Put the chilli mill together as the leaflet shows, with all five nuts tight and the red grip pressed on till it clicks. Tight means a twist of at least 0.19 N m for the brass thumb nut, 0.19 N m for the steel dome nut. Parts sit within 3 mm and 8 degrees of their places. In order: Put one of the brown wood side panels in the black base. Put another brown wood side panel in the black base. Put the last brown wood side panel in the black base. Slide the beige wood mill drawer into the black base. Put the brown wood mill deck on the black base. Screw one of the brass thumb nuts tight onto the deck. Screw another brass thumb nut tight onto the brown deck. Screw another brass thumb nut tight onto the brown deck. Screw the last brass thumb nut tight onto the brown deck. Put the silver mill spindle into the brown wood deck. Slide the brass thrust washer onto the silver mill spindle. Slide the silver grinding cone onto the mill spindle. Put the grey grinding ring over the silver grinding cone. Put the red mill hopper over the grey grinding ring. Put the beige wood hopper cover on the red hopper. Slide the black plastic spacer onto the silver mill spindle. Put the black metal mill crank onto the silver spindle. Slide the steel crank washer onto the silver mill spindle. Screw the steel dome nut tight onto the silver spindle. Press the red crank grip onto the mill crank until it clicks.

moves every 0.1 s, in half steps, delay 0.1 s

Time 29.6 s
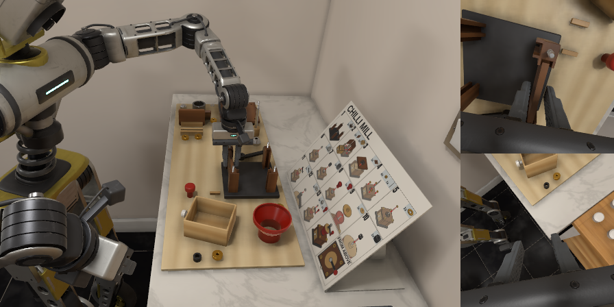C536 R461623342518587547594500465042e381582304 L510657456501600500400501491022e478581517

L492444530501482493500
L488442554502468486500
L484452580505452482500
L479474602510440478500e444488570
L474496616515432475500
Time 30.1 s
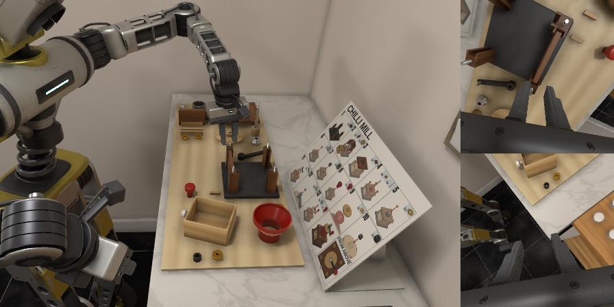C536 R461623342518586547594500465042e381582304 L507643467511599503406511467022e470576529

L472508621518428476500
L470516622521428479500
L469520624525428482500
L468520625526428486500
L464522622526430490500
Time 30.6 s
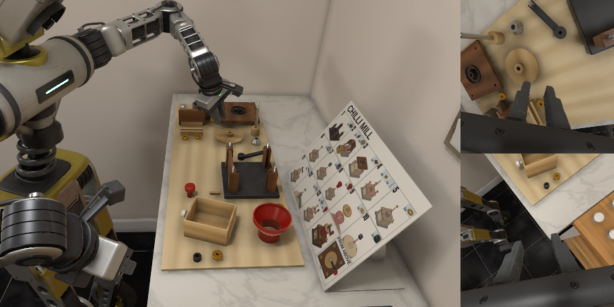C536 R461623342518586547594500465042e381582304 L500645500520593531451537422022e455580545

L464524618528434494500
L469526600525444497500
L476526577520458500500
L484522551512474501500
L493518528506488499500
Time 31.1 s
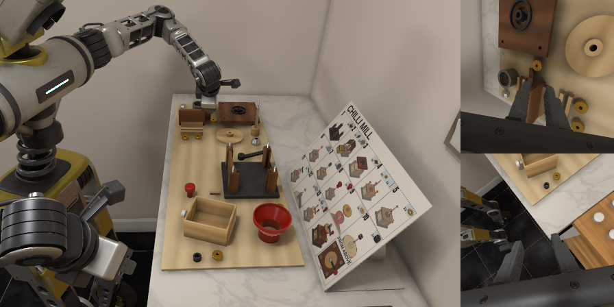C536 R461623342518586547594500465042e381582304 L492651527502583556497556417022e447585551

L497510512
hold
L500500500
hold
hold
L502506504501498502500
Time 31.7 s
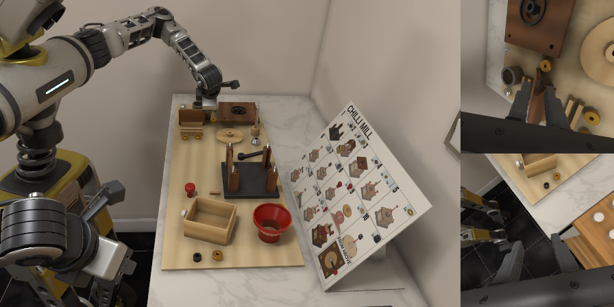C536 R461623342518586547594500465042e381582304 L490654532498581559504559420022e446586551

L502514508
L500524515498496501500
L498530521
L498532523500498500500
L498528521
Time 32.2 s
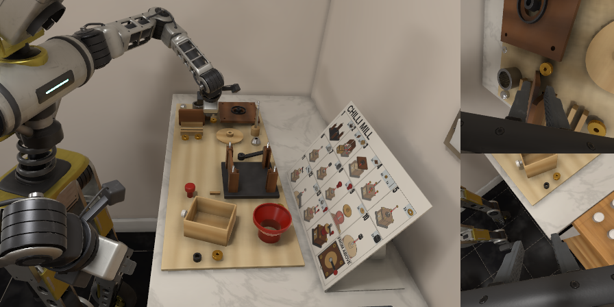C536 R461623342518586547594500465042e381582304 L490659536495581559506559420022e446587551

L499518512
L499508507
hold
hold
hold
L500500500500500500478
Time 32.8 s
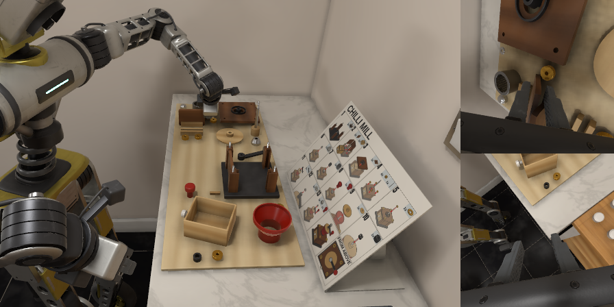C536 R461623342518586547594500465042e381582304 L490663539495581559506559420022e445588552

hold
hold
hold
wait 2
L501498502494500501500
L500496504486500498500
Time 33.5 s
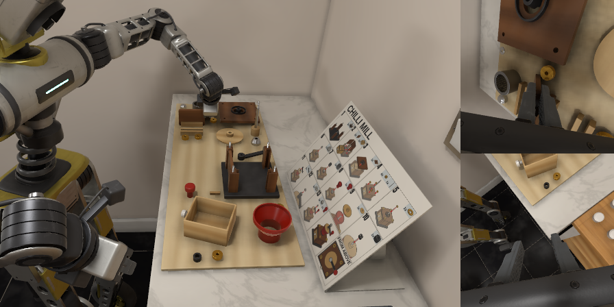C536 R461623342518586547594500465042e381582304 L490663539495581559506559419007e445588552

L499492507474500497500
L498492510463500497500
L500492513459500497500
L500494515456500496500
L500496515456500496500
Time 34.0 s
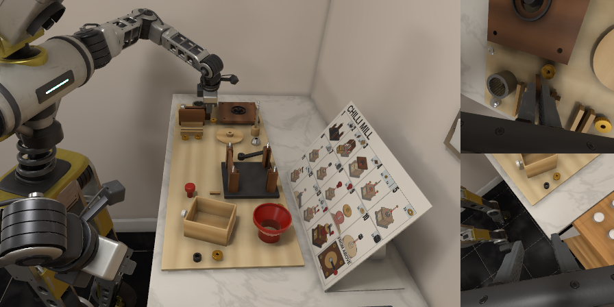C536 R461623342518586547594500465042e381582304 L490661541497595531507532405007e432590557

L498498514459500497500
L499500512466500498500
L500502509477500498500
L500504504488500499500
hold
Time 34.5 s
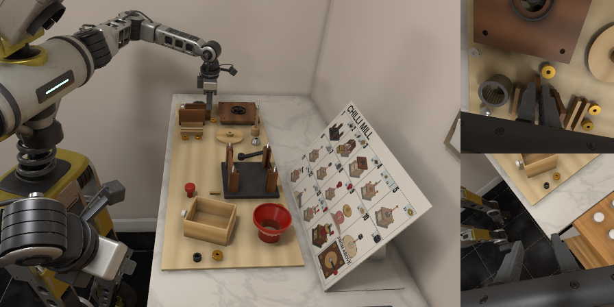C536 R461623342518586547594500465042e381582304 L490661545500600501508501400007e421593559

hold
hold
L500502500
L500502500498500501513
hold
hold
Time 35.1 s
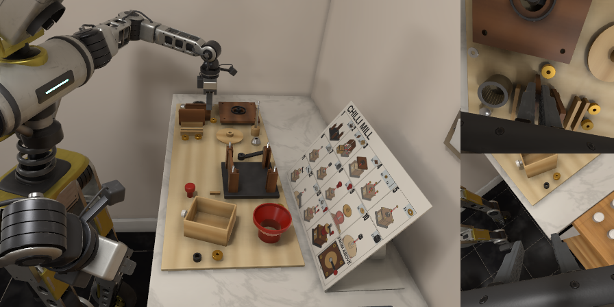C536 R461623342518586547594500465042e381582304 L490661545499600500508500400019e420593559

hold
hold
hold
L495500498
L487500500
L478500499e472514502
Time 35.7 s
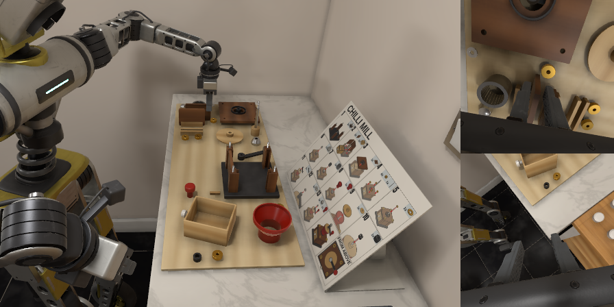C536 R462623342518587547594500465042e381582304 L489661544499600499508500400020e420593559

L471500498502498499500
L465500496
L466500498
L475498498
L484500499
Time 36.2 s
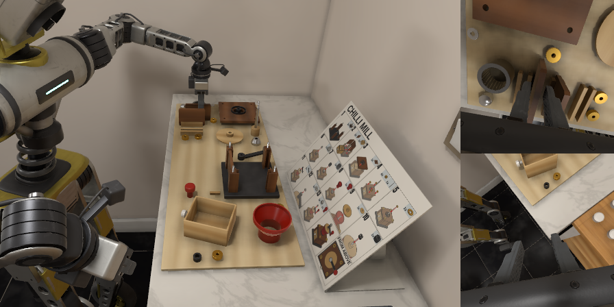C536 R461623342518586547594500465042e381582304 L482661544500600500508500400020e412596559

L491500500500500500500
L497500499
hold
hold
L500500500500500500480
